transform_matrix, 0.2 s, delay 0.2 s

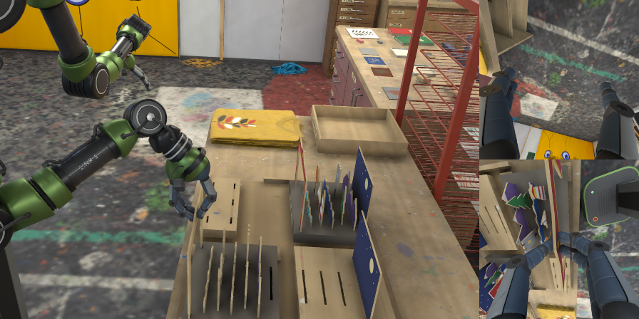R 397 -109 229, 11 -2 -99, -97 20 -11, 0, tips 0 -12 146, 12 5 144, -12 5 144. L 231 719 199, 10 22 -97, -99 -3 -11, 126, tips 0 75 145, 12 -74 147, -12 -74 147. Camera 325 -986 845, 16 86 -48, 99 -17 4
right matrix: -0.204 -0.973 0.111 0.397 -0.979 0.203 -0.020 -0.109 -0.003 -0.112 -0.994 0.229; gripper: 0.000; thumb: 0.000 -0.012 0.146; index: 0.012 0.005 0.144; middle: -0.012 0.005 0.144
left matrix: 0.057 -0.993 0.104 0.231 -0.974 -0.032 0.225 0.719 -0.220 -0.114 -0.969 0.199; gripper: 0.126; thumb: 0.000 0.075 0.145; index: 0.012 -0.074 0.147; middle: -0.012 -0.074 0.147

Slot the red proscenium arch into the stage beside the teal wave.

right matrix: -0.205 -0.973 0.111 0.397 -0.979 0.204 -0.019 -0.109 -0.004 -0.113 -0.994 0.210; thumb: 0.000 -0.003 0.142; index: 0.012 -0.003 0.141; middle: -0.012 -0.003 0.141
left matrix: 0.057 -0.993 0.104 0.231 -0.974 -0.032 0.226 0.719 -0.221 -0.114 -0.969 0.199
